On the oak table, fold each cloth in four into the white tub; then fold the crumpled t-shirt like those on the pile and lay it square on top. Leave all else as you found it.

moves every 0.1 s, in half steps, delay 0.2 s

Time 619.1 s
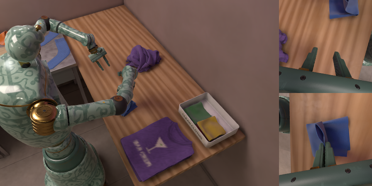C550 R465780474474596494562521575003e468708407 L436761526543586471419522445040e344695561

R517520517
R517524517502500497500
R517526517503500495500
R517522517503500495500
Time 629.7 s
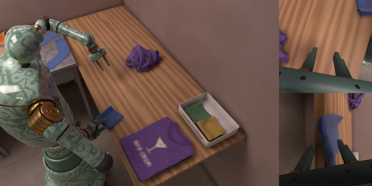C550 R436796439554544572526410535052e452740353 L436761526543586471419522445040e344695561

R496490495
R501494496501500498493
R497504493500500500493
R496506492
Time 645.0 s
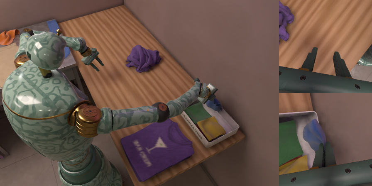C550 R601765462556575537563433541003e516708396 L426761526551585489444523421040e329695527

hold
hold
hold
hold
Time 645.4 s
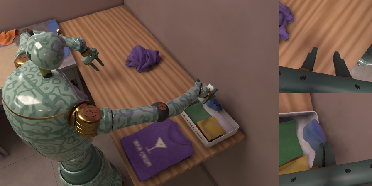C550 R601765462556574536562433541003e516708397 L426761526551585489444523421040e329695527

R500498500
hold
hold
hold
hold
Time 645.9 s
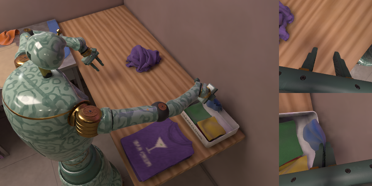C550 R602765462556574537562433541003e516708397 L426761526551585489444523421040e329695527

R497508498
R494518498
R495522497
R495520497
R489516495
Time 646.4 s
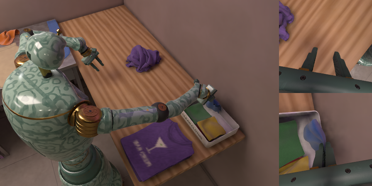C550 R601767462556574536562433541003e516709397 L426761526551585489444523421040e329695527

R486514492
R484510491e510500468
R482510490e510498468
R481508489
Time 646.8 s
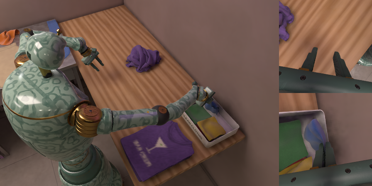C550 R599771461556574536562433540003e516711394 L426761526551585489444523421040e329695527

R481506489499500502500
R481506489498500503500
R481506489
R480506491498500503500
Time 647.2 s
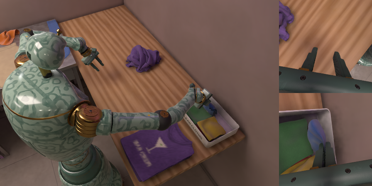C550 R595773459556575536563434541003e518710388 L426761526551585489444523421040e329695527

R481506489
R480506491
R481506489498500503500
R480508491
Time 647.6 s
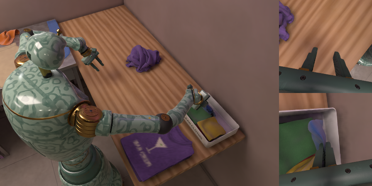C550 R591774457554576535564435541003e519711383 L426761526551585489444523421040e329695527

R480508491498500503500
R481508489
R482506490499500504500
R482508490498498506500
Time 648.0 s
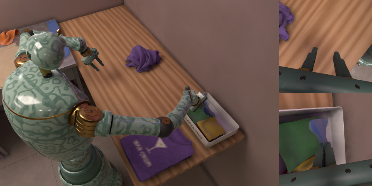C550 R587776455553578534565437542003e519711379 L426761526551585488444523421040e329695527

R484508491497498505500
R483510493497500505500
R483510493497500505500
R484510491495500507500
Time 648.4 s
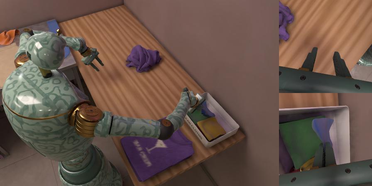C550 R584778453550580533567440544003e519711376 L426761526551585489444523421040e329695527

R486510492495500507500
R486510492495500507500
R484512491494500508500
R484512491495500511500
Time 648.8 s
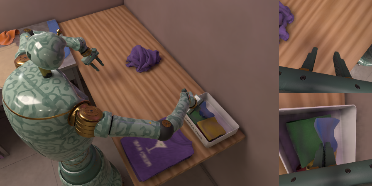C550 R580780451547583530570444545003e519711375 L426761526551585489444523421040e329695527

R486510492493500510500
R491506496495500507500
hold
hold
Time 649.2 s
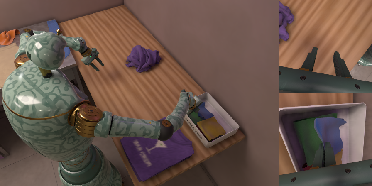C550 R577782450542587527573450547003e519712376 L426761526551585489444523421040e329695527

hold
R492506497497500505500
R489512495494500508500
R487516494493500510500
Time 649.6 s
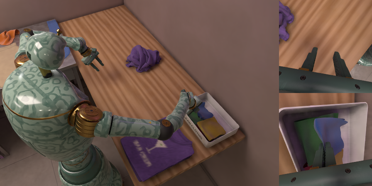C550 R577783450540588526573452548003e519712376 L426761526551585489444523421040e329695527

R487514494493500510500
R492508494
hold
R498500499
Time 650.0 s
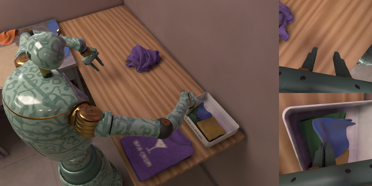C550 R574786449535591522576459550003e519712378 L426761526551585489444523421040e329695527

hold
hold
R497498498499500504519
R495498497497500508537
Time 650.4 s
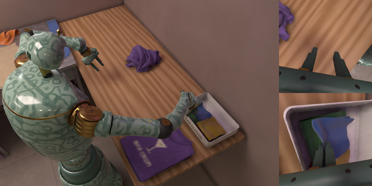C550 R574786448534591522576459550003e519712378 L426761526551585489444523421040e329695527

R493492495494500508500
R489484495494500508500
R491470496
R495458497500500500500
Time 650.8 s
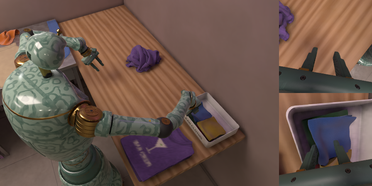C550 R573785448530593520578464551040e519712379 L426761526551585489444523421040e329695527

R497452498502500497500
R495454497
R497452498501500498500e507474483
R496456499501500498500e506474487
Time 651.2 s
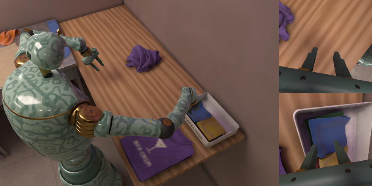C550 R572778447530593520578464551040e520708376 L426761526551585489444523421040e329695527

R497472498
R498490499
hold
hold
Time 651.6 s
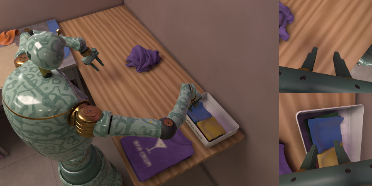C550 R571770447531593520578463551040e521704373 L426761526551585489444523421040e329695527

R469478495506508499500
R441456490510514500500
R429444487510516500500
R426448490509518504500
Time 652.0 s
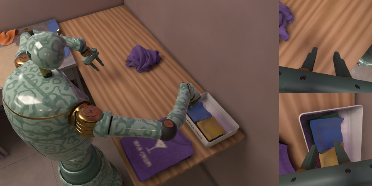C550 R567767447532592521580461547040e521703371 L427761527551585488443523421040e329695527

R421470498509518509500
R418490506509518511500
R413500510508520513500
R414500511508520513500
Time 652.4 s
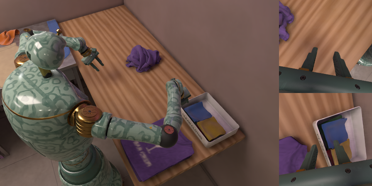C550 R552758445532592524586461534040e521699362 L426761526551585488444523421040e329695527

R414500511507518515500
R414502511507518515500
R413502510508520513500
R413500510508520513500
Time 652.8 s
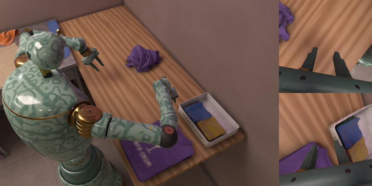C550 R534758447527593525593468519040e521700361 L426761526551585488443523421040e329695527

R414500511508518513500
R420500510508516513500
R449500506504510508500
hold
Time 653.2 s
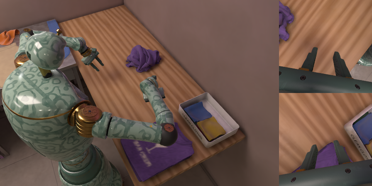C550 R516759449523594527597475504040e521701364 L426761526551585489444523421040e329695527

hold
hold
hold
hold
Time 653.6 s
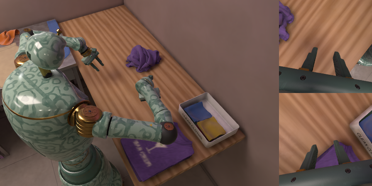C550 R512759450522594527597478501040e522701366 L426761526551585489443523421040e329695527

B500505496
B500513489
B500523482
B500532475
B500540468
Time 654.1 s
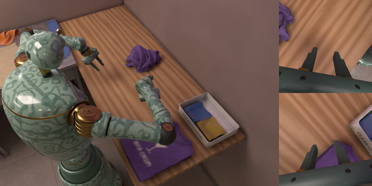C550 R511759449522594527598478499040e519701366 L427761527551585488442523422040e329695530

B500546463
B500551459
B500554456
B500556455
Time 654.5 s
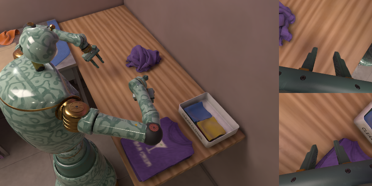C550 R503759450524594525597478491040e504701366 L426761535549585484436523427040e329695546

B501556456
B501552458
B500549461
B500543466
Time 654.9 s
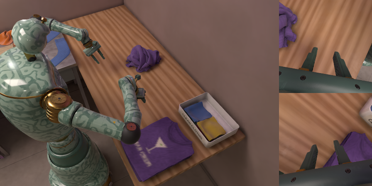C550 R491758451527594521595478478040e482701367 L426761545547585477427523436040e331695568

B500536471
B500527478
B500518486
B500508494
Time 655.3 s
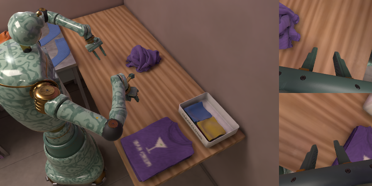C550 R483758453529594519593477470040e465701371 L427761553545585473421523443040e335695586

hold
R500500497
hold
hold
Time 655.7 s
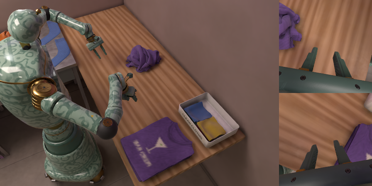C550 R481758454530594518591478466040e460701372 L428761556544585471419523446040e336695591

hold
hold
R498504520500504503500 L509502501499486504503
R495508543501506506503 L517506504497474508504
